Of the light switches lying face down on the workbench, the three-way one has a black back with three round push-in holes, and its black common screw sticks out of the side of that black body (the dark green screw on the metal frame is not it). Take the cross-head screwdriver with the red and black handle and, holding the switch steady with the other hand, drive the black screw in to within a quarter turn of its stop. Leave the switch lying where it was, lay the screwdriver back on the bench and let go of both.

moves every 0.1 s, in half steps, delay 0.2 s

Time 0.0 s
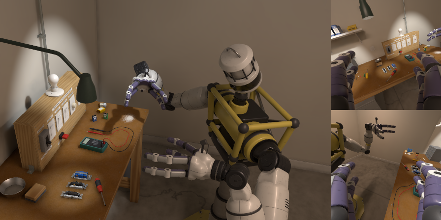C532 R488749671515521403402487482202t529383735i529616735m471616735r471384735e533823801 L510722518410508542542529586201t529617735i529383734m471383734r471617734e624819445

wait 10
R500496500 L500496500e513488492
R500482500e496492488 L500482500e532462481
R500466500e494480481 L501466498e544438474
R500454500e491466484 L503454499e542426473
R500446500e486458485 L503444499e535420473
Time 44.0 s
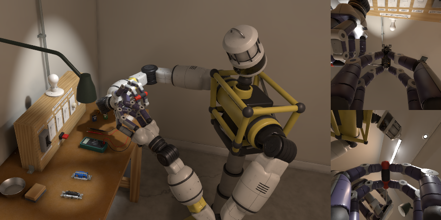C532 R483716632569447452458416533018t530477709i529521709m471518709r471482709e491752770 L459721601427463557438500421011t530518732i529481734m471481735r471521734e593838517

R498500499501500498500
R500500500
R504500505
R506500509
R506498509507500507500
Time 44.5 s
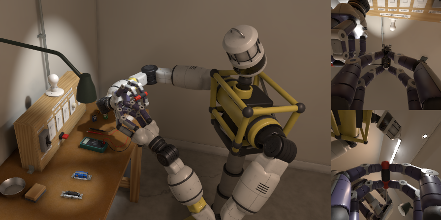C532 R483717633569446451458416533018t530477709i529521709m471518709r471481709e491752771 L459721601427463558438500421011t530517732i529481734m471481735r471521734e593838517

R504498508515500517500
R502494504523500530500
R499494502529500539500
R499494502535500548500
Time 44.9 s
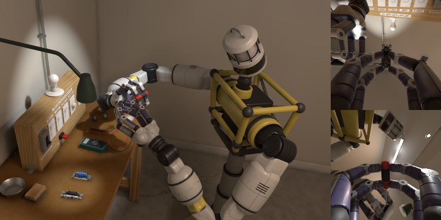C532 R484717634573456448465410527018t530477709i529521709m471518709r471481709e491745774 L460721602427463558438500422011t530517732i529481734m471481735r471521734e593838517

R499492502539500556500
R501490498544500559500
R502490497544502559500
R501490498543502561500
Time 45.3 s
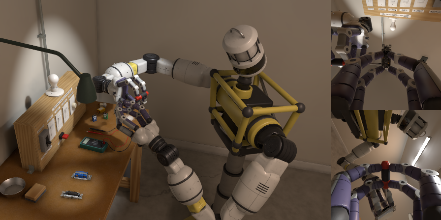C532 R484718634581498442498400501018t530477709i529521709m471518709r471481709e491722774 L460721602427463558438500422011t530517732i529481734m471481735r471521734e593838517

R503490499543500561500
R504492498545500562500
R506492495548500564500
R508492496550502565500
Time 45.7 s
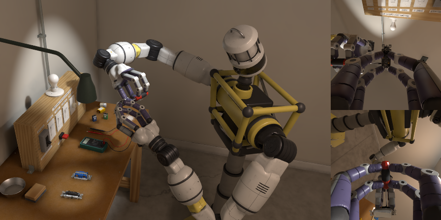C532 R484719634570549449539413470018t530477709i529521709m471518709r471481709e494696770 L460721602427463558438500422011t530517732i529481734m471481735r471521734e593838517

R509492494549502567500
R509494494547500566500
R508496496546500563500e556372432
R509498494546500563500
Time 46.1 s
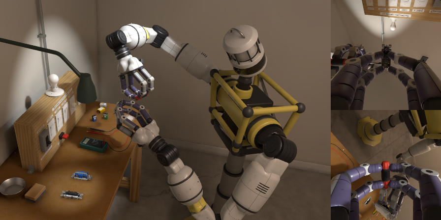C532 R483720635536589474570455445018t530477709i529521709m471518709r471481709e502668759 L460721602427463558438500422011t530517732i529481734m471481735r471521734e593838517

R509500494548500564500
R510500492548500564500
R509502494548498564500
R509504494548498564500
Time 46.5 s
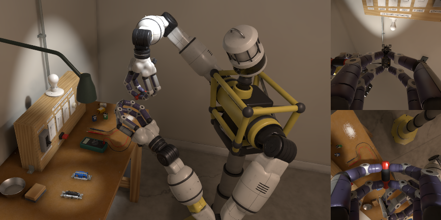C532 R482720635492599507578511438018t530477709i529521709m471518709r471481709e516645741 L460721602427463558438500422011t530517732i529481734m471481735r471521734e593838517

R511506495549500563500
R509508494544500557500
R508508496538500548500e567460381
R506508499530500538500
